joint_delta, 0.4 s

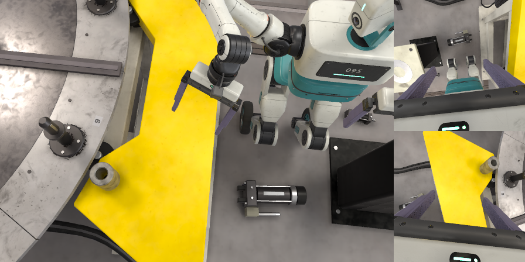R joints 10 126 19 99 -68 96 -146, 384 -477 317, 31 -27 -91, -36 -92 16, 128. L joints 156 -3 -123 58 -19 105 -130, 373 -7 368, 0 0 -100, 0 -100 0, 128. Torso joints 248. Camera 722 -456 1172, -33 -2 -94, -10 99 2

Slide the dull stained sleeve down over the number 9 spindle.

R526426386550281377613500 L500499500500500500500500
